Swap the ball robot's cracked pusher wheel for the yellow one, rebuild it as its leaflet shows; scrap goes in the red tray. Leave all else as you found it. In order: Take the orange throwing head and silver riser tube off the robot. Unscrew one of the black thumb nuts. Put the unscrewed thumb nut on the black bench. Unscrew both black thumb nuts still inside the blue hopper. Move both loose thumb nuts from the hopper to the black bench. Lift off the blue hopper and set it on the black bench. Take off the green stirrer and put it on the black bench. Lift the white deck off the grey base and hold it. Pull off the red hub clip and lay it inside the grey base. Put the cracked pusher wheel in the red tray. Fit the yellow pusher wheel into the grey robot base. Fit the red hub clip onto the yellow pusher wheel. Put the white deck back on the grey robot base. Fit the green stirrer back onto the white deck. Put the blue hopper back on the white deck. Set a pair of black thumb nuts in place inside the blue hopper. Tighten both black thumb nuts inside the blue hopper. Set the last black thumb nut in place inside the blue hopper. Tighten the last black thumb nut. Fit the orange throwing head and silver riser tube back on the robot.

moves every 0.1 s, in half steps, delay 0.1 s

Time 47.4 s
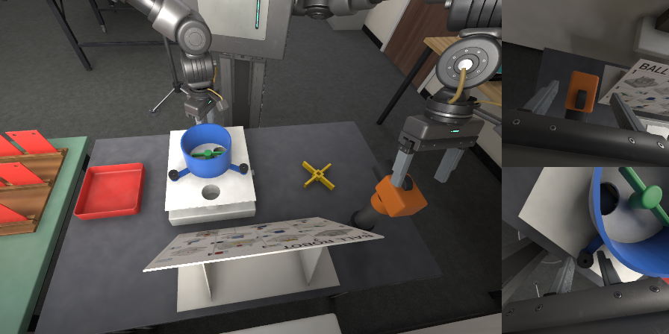C554 R471638385500600500445500417039e424528384 L588594310506591460401500486088e617528388

R500500500500628500500
R500500500500626500500
R500500500500626500500e492512497
R499500502500628500500
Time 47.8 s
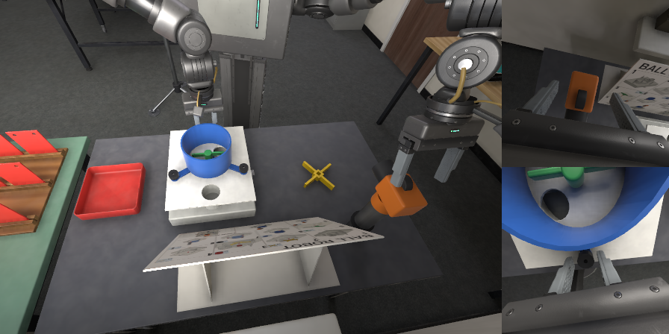C554 R471638385500600500401500485039e422531383 L588594310506591460401500486088e617528388

R500498500500626500500
R499498502500626500500e495514496
R498500499500628500500
R500500500500628500500e495510496
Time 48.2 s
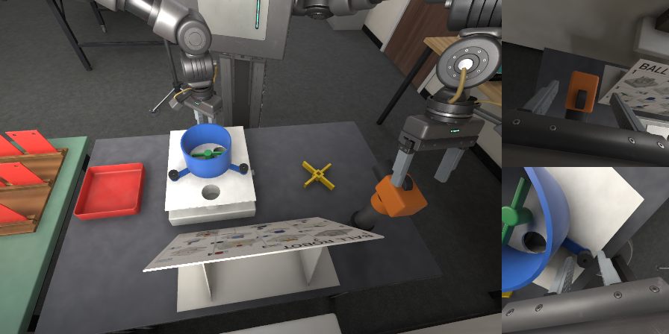C554 R471637385500600500422500563039e420533382 L588594310506591460401500486088e617528388

R500500500500626500500
R500500500500628500500
R500500500500628500500e492512497
R500500500501628498500
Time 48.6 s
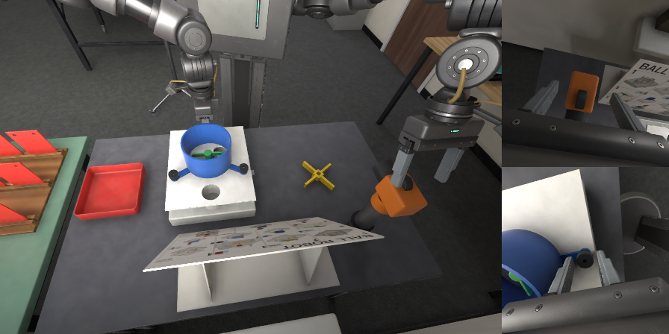C554 R471638385500600500494500600039e419536381 L588594310506591460401500486088e617528388

R500500500500626500500
R499500502500626500500e497512497
R500500500500620500500
R500500500500582500500
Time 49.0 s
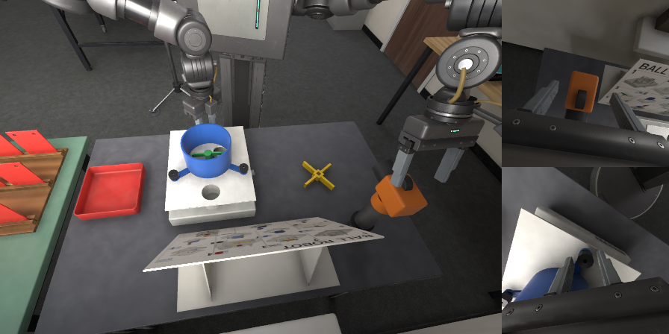C554 R471638385500600500570500572039e418538381 L588594310506591460401500486088e617528388

hold
hold
hold
R499500502500494500460
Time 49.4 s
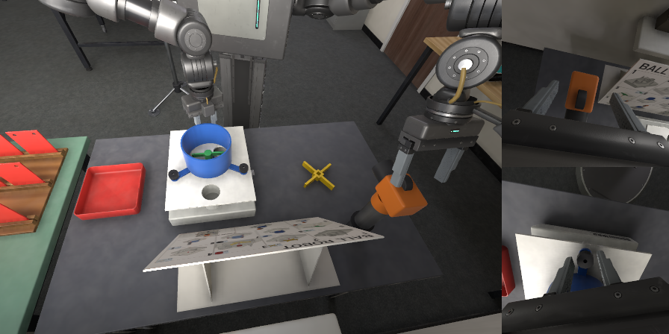C554 R471638385500600500586500551039e417539381 L588594310506591460401500486088e617528388

R499502502501482498500
R497502501500444500500e499490502
R497500501500406500500
R500498500500380500500
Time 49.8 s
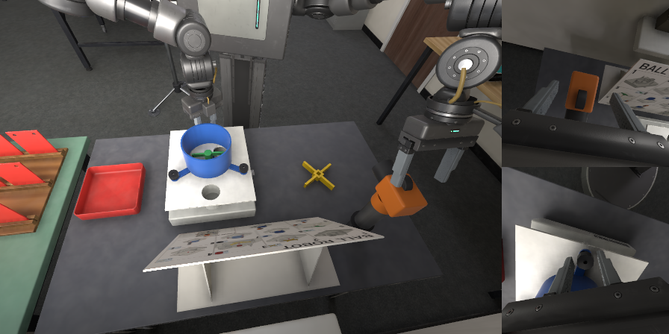C554 R471638385500600500572500569039e417539381 L588594310506591460401500486088e617528388

R502500501500374500500e508488503
R500500500500372500500
R501500503500372500500
R501500503500372500500e508486503
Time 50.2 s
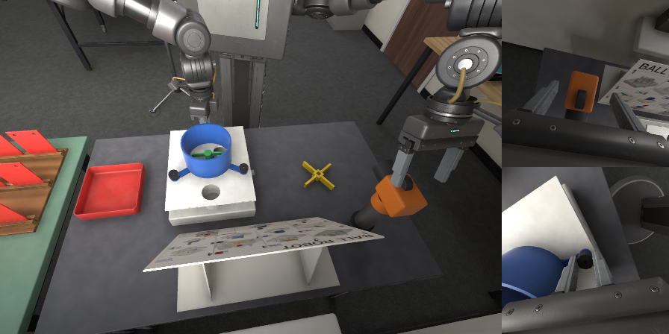C554 R471638385500600500499500600025e418536381 L588594310506591460401500486088e617528388

R501500503498374499500
R501500503498372499500
R501500503500372500500e509488503
R501500504500372500500
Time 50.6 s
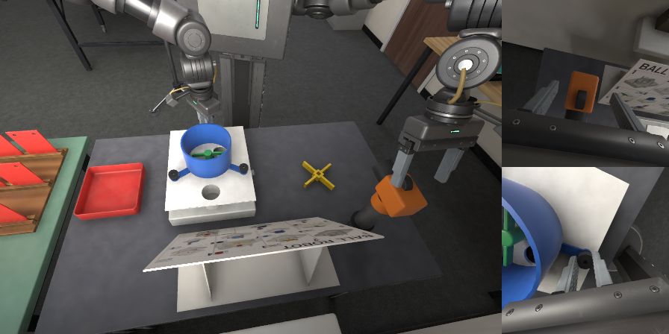C554 R471638385500600500425500566025e419534382 L588594310506591460401500486088e617528388

R501500504500374500500e509482505
R499500504500372500500
R499500504500370500500
R499500504500372500500e505484504
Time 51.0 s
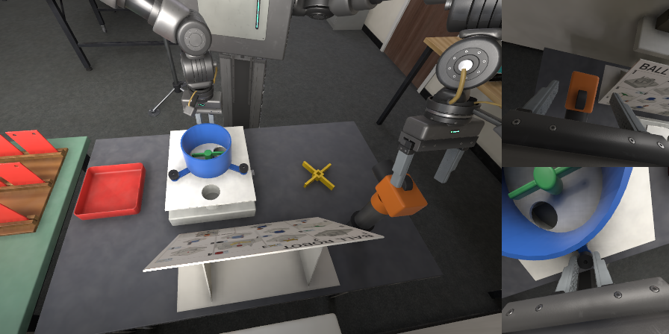C554 R471638385500600500400500500025e421531383 L588594310506591460401500486088e617528388

R499500504500374500500
R499500504500372500500
R499500504500370500500e507486505
R497500503501372498500
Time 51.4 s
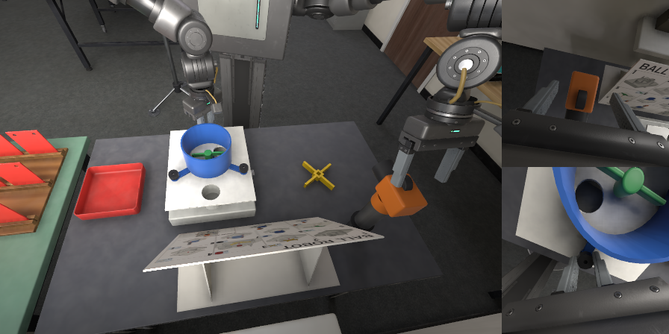C554 R471638385500600500441500419025e423529383 L588594310506591460401500486088e617528388

R497500503500374500500e509484505
R497500503500372500500
R497500503500370500500
R497500501500372500500e511486506
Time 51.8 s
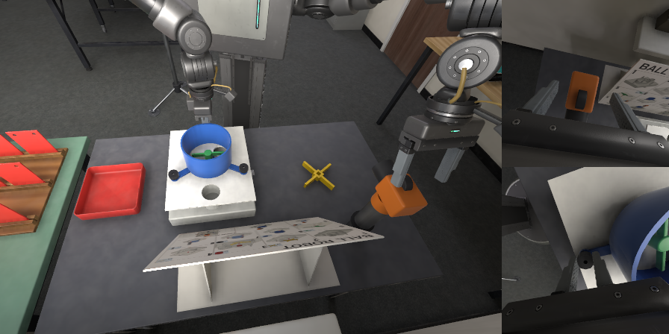C554 R471638385500600500520500402025e425526384 L588594310506591460401500486088e617528388

R497500501500372500500
R497500501500374500500
R497500501500374500500e511486506
R497500501500372500500
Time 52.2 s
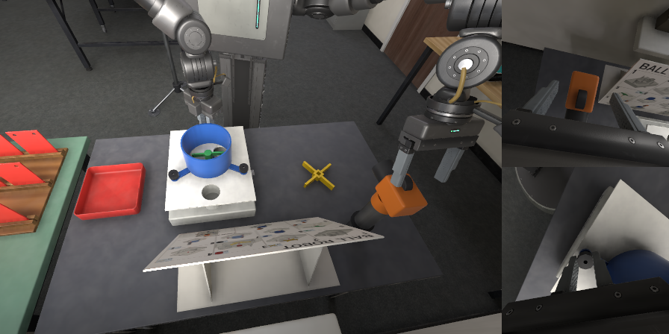C554 R471638385501600500586499448025e426524385 L588594310506591460401500486088e617528388

R497500501500378500500
R498500499500420500500
R498500499500462500500
hold
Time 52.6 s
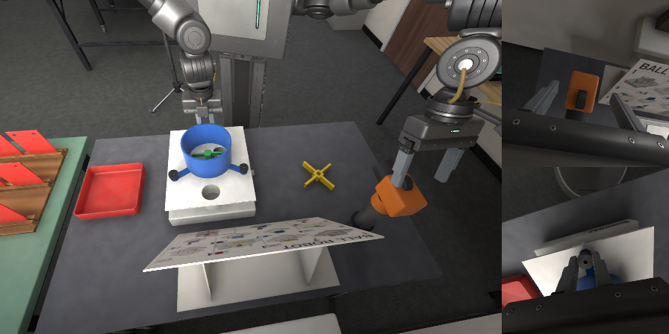C554 R471638385501600500599499512025e428522386 L588594310506591460401500486088e617528388

hold
hold
R498500499497506501515
R498500499497518501500
R500500500499554502500
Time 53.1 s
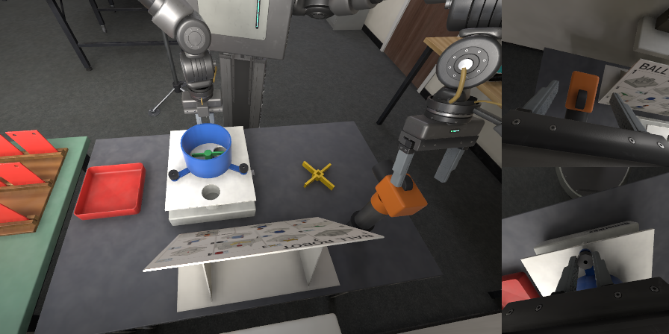C554 R471638385500600500599500513030e428522386 L588594310506591460401500486088e617528388

R502500501500590500500e497508497
R502500501500612500500
R499500502498618499500e492508497
R499500502499620497500
